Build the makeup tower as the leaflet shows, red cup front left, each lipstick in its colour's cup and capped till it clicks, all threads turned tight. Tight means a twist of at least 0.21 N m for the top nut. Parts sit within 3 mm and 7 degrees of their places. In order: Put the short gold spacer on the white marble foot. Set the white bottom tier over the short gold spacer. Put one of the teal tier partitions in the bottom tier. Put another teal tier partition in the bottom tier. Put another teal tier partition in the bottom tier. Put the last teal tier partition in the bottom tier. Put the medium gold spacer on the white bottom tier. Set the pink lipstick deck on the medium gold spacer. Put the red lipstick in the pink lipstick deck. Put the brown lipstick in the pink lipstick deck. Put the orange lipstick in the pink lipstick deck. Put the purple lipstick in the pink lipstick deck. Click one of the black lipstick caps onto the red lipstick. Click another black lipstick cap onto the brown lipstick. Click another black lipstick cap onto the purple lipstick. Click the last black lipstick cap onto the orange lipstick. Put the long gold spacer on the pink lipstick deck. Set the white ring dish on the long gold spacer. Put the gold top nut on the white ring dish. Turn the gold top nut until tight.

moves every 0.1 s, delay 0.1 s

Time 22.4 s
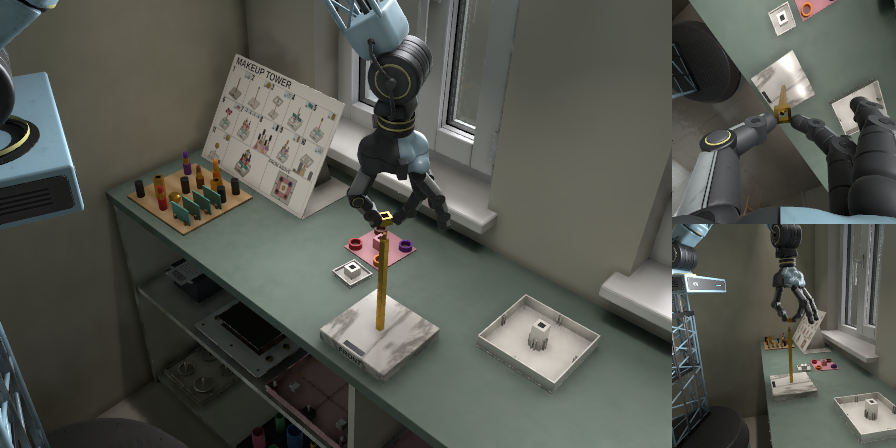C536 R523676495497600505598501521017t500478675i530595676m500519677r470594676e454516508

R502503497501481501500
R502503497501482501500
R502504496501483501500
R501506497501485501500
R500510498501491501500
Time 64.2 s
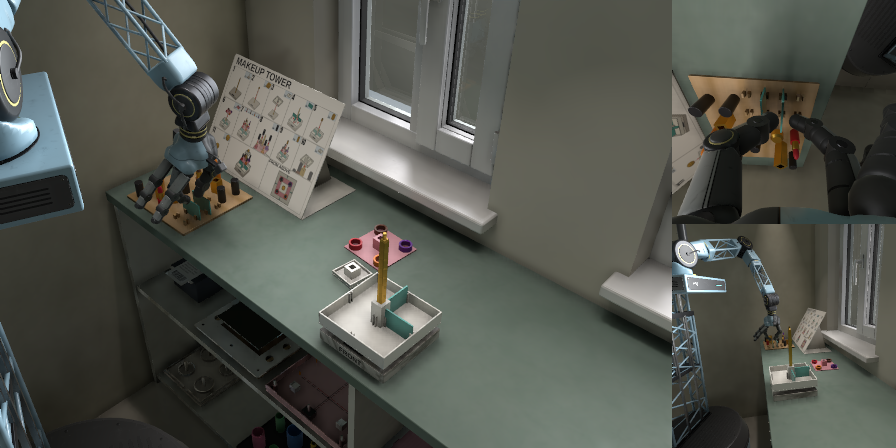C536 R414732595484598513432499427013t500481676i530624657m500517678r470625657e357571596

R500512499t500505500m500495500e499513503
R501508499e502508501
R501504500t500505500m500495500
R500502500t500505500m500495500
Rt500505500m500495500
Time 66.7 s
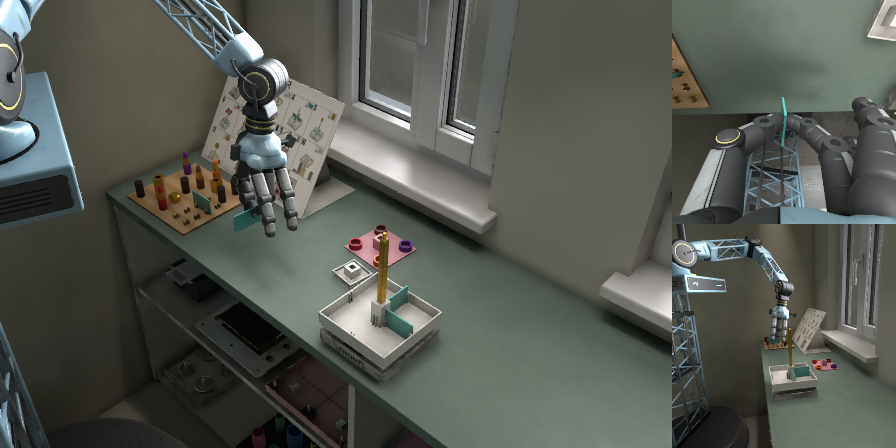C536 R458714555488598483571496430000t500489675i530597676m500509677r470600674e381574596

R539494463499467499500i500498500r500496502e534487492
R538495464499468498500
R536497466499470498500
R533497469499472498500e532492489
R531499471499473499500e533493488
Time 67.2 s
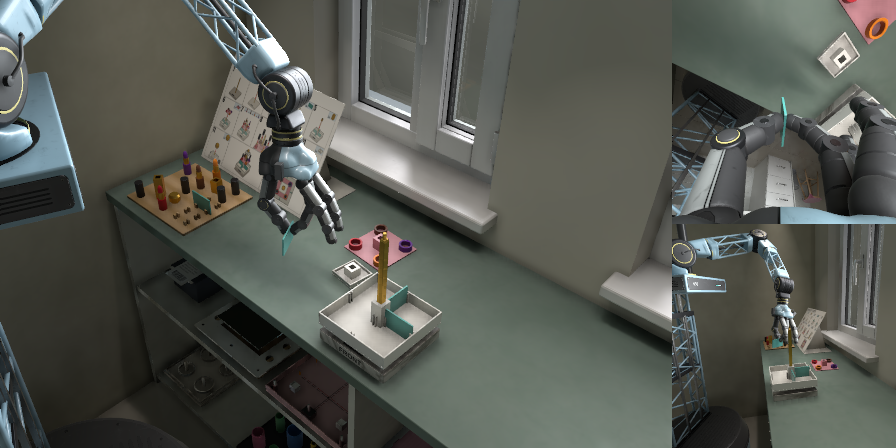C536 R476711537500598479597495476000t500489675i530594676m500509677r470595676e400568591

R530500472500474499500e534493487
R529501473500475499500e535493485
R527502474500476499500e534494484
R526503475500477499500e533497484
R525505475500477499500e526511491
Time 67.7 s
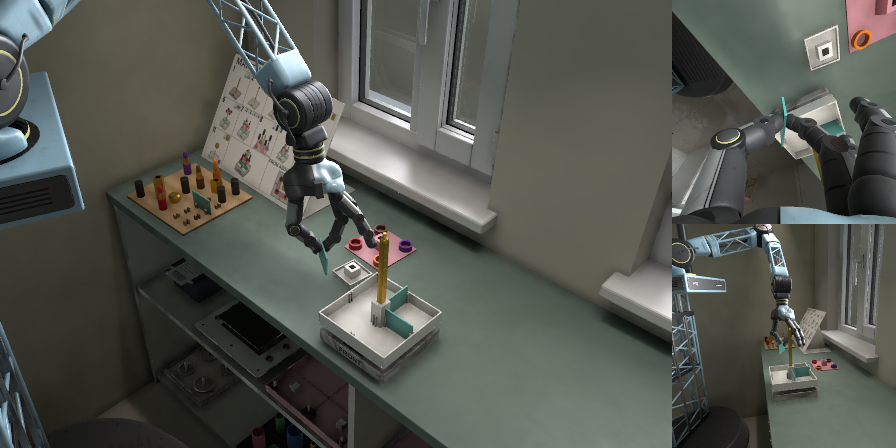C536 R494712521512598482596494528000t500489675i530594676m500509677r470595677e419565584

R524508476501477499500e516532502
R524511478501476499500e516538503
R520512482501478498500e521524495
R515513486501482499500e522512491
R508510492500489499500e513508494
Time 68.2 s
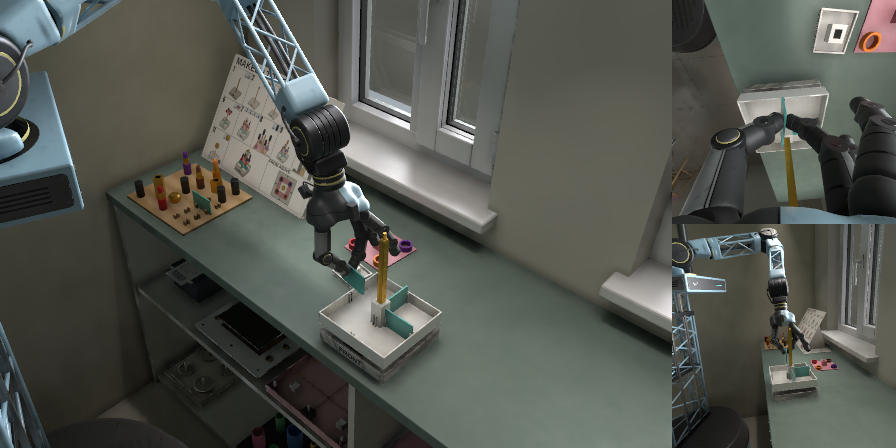C536 R506716509519598489576492565000t500489675i530594676m500509677r470595677e430576581

R503504498
hold
hold
R501501499
R502505498501500499500
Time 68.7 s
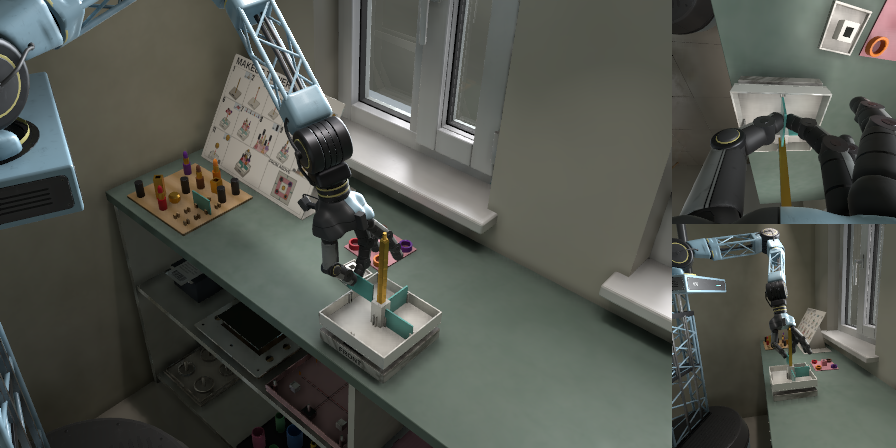C536 R509719507521597491569492572000t500489675i530594676m500509677r470595677e434578579

R504508497501500498500
R503510497
R501511499501500499500
R500512500
R500513500
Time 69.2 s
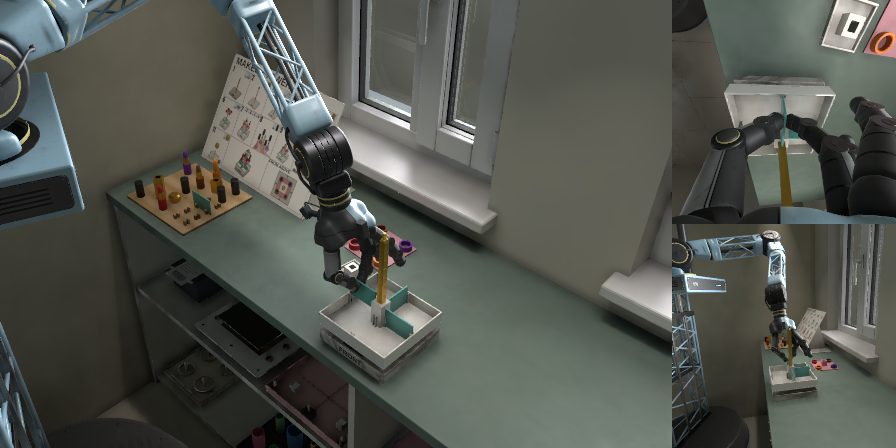C536 R510723506523597492569489572000t500489675i530594676m500509677r470595677e436582579

R500514500
R499512500
R499507500
hold
hold
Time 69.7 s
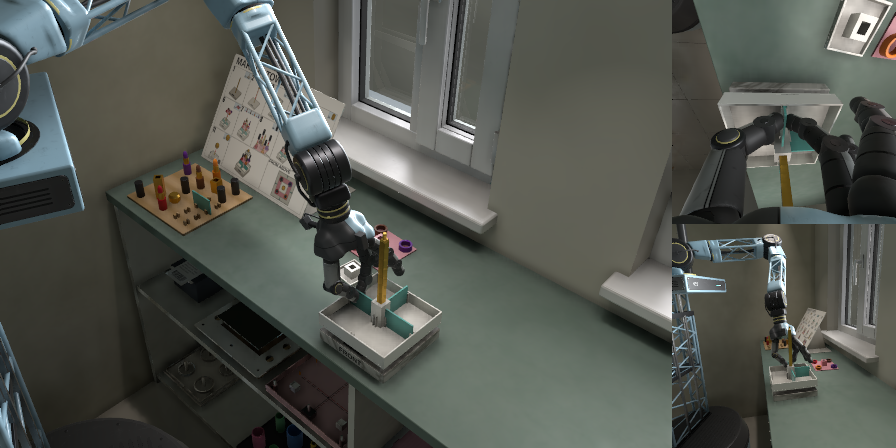C536 R510729506523597493569489571000t500489675i530594676m500509677r470595677e437587579

R500500500t500509496m500485493
Rt500501500m500499500
Rt500499500m500501500
R501501500
Rt500499499m500500499
Rt500498500i500502499m500501500r500502499
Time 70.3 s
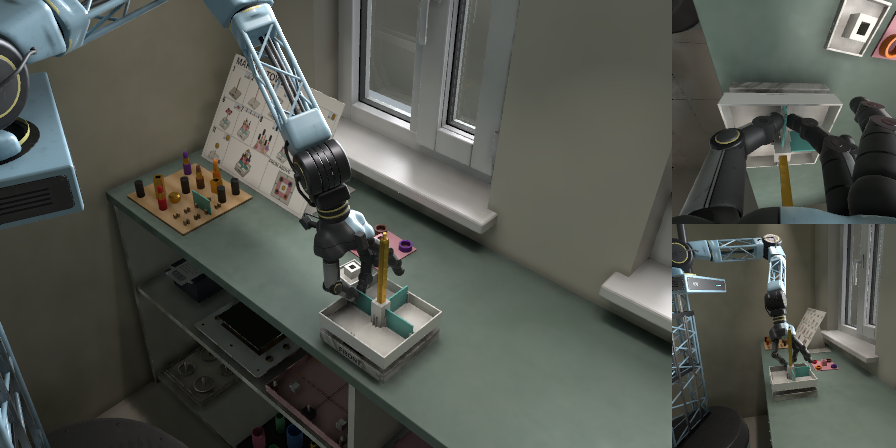C536 R510729506523597493569489571000t500488675i530594676m500511678r470595677e437587579

Rt500494500i500504498m500505500r500504498
Rt500491501i500517491m500508500r500516491
Rt500493501i500520489m500506500r500522487
Ri500517490r500522486
R499498500t500499500i500515489r500515489
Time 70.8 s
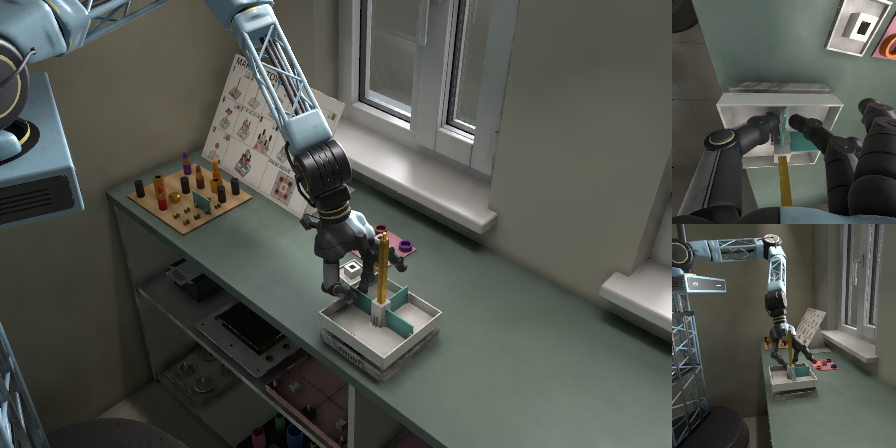C536 R510729506523597493569489571013t500481676i530608669m500518678r470608670e437587579

R499488500i500511492r500508493
R499478501500501500500t500501500i500509493m500499500r500505495
R496472505500510501500t500502499i500504497m500497499r500504497e491470500
R492473509499520501500t500501500i500501499m500500501e487464500
R487480515499524501500t500501500m500498500e489458496
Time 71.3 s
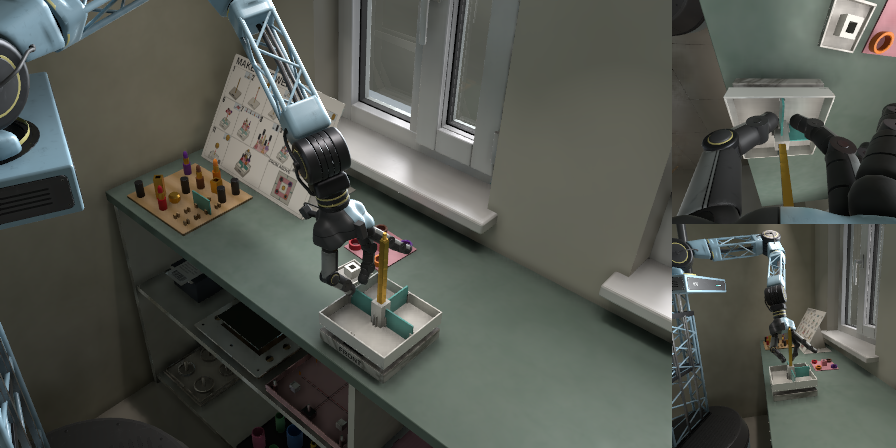C536 R509721507522597492573489568014t500480676i530624657m500518678r470620661e435580579

R483488519499523501500t500505499i500497502m500493498r500499500e492459492
R482492520499522501500t500500501i500502498m500499500r500501499
R481494521500521501500t500499500i500504496
R479496524500521501500i500505496
R478498524500522501500i500505496e469506518
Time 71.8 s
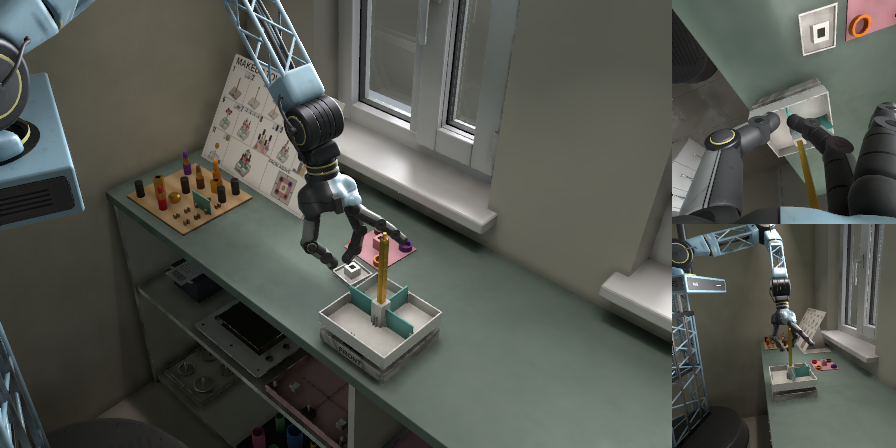C536 R501714516516597483594490533009t500482676i530621661m500515677r470624657e428563578

R477499525499523501500m500501500e465513521
R475500527500523502500i500501499m500501500e465513520
R473501529500524501500i500501499
R471502531500526501500
R469503534500528501500i500502498e466512514
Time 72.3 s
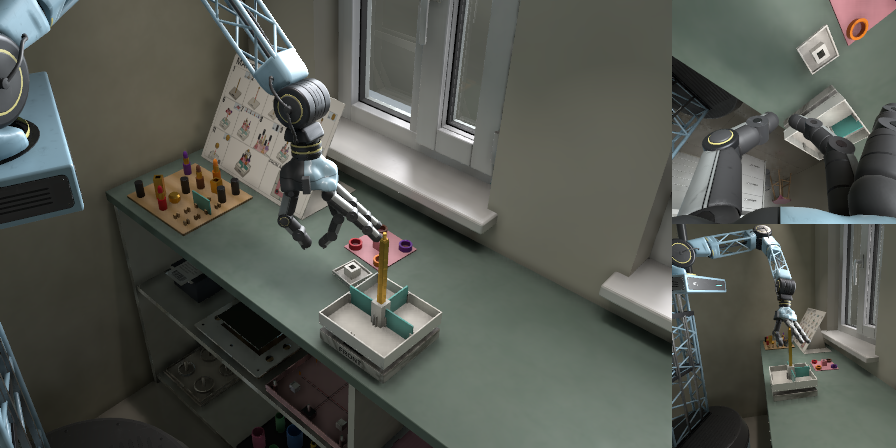C536 R488714530506597478599492492013t500481675i530623658m500517678r470625657e410568588

R467504536501529501500e467512512
R465505537501530502500e467510511
R463506538501532502500e472508508
R461507541501533501500i500503497e473505506
R459507543501534501500e472503505
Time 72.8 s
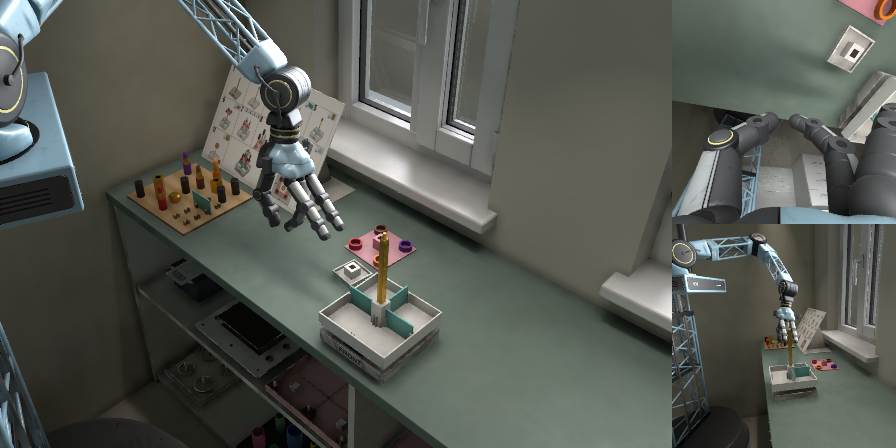C536 R470716549493598479581493442013t500481675i530623659m500517678r470625657e393573594

R458508543502535501500e473502504
R459509543502535501500e477499502
R460509542502535501500e479497501
R460509542502535501500e479495500
R460509541502535501500e478495500
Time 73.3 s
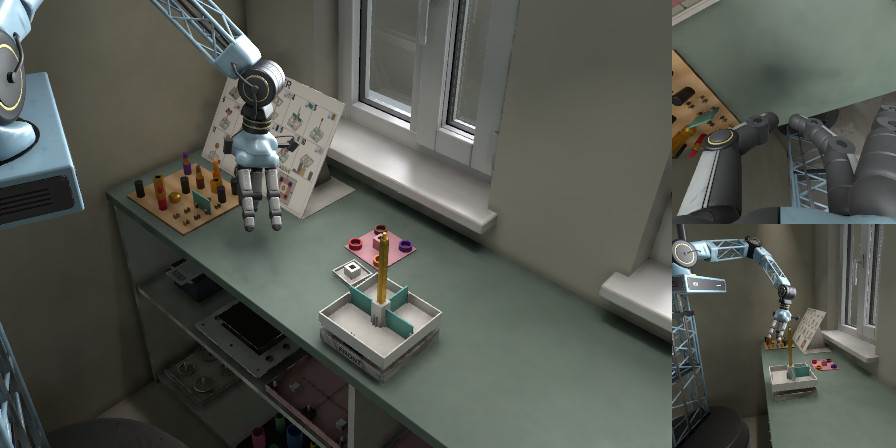C536 R448720572482598489531495405013t500481675i530622659m500517678r470624657e378574597

R461509539502535500500e478495499
R464509537503535500500e478494499
R466509535503534500500e479494498
R470509530502533499500e481493497
R474508524501532499500e483493497
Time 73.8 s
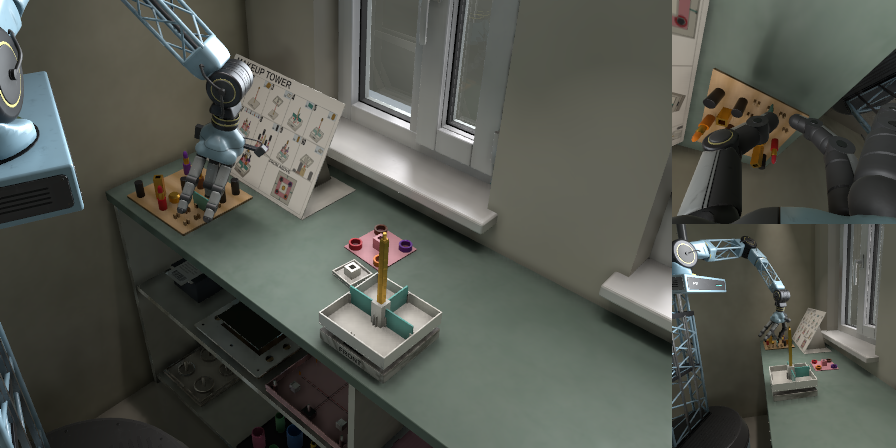C536 R428725593480598505468498405013t500481675i530622659m500517678r470624657e365572596

R483505516501526499500e488495498
R490503509501519500500e493496499
R496502504501511500500
hold
hold
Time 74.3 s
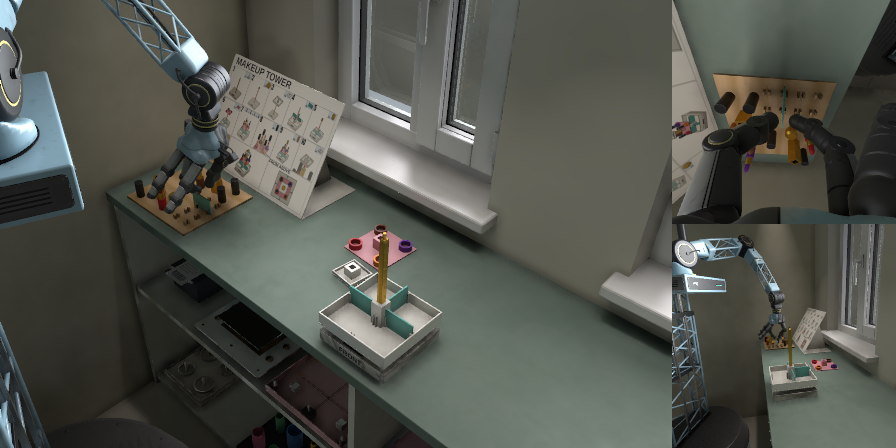C536 R420728601485598513432499427013t500481675i530622659m500517678r470624657e360569596

hold
R500506499
R500513499
R500518500e503517504
R500518501t500501500i500502498m500499500e502517504
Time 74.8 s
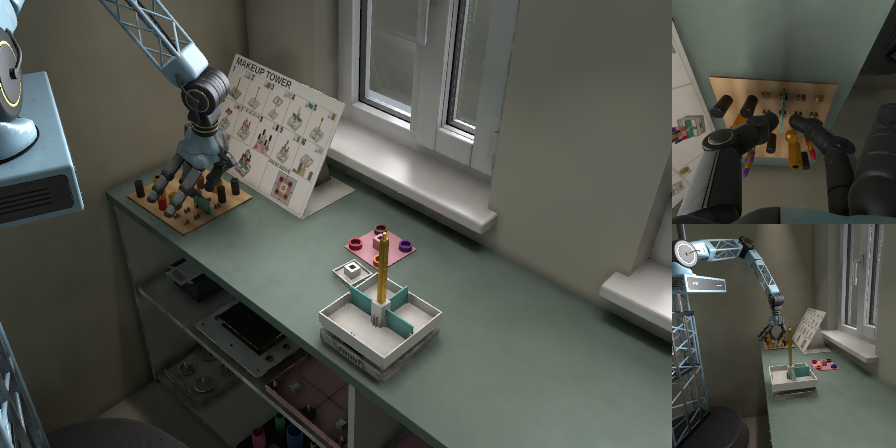C536 R420732601485598514432500427013t500481675i530622659m500517678r470624657e361571596

R500515499t500504500m500495500e502514503
R500510499e502509502
R500506499t500504500m500495500
R500503500t500504500m500495500
Rt500504500m500495500
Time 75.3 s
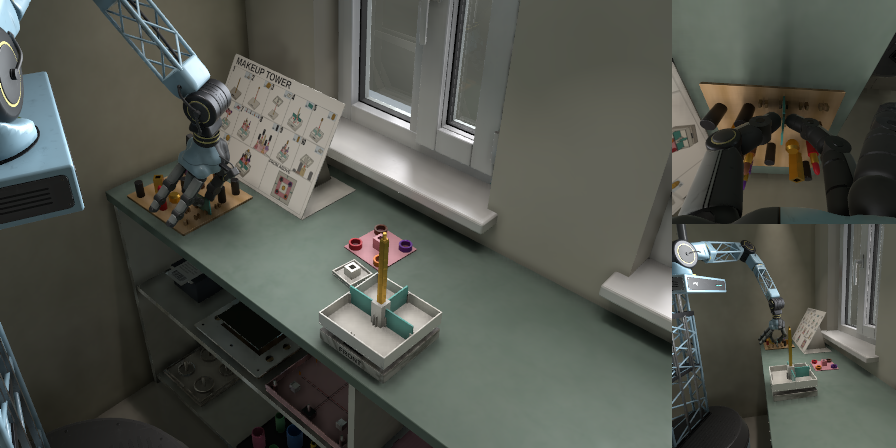C536 R420738601485598514432500427004t500484675i530621660m500512678r470624657e361577598

Rt500504500m500495500
Rt500499500m500498499
Rt500506497i500501499m500488494r500497503
R501499499t500513494i500498502m500478488r500493506
R502491497500503500500t500519491i500494505m500472484
R505483492500507500500i500492506r500492506
